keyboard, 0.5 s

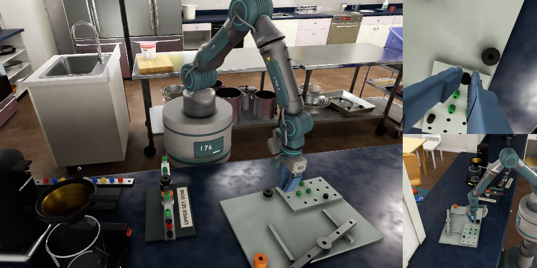R 284 652 718, 0 100 0, -29 0 96, 13. Base. Camera 720, -1 52 86, 100 1 0

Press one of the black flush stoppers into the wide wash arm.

> a124 r49 w4 e2 x13
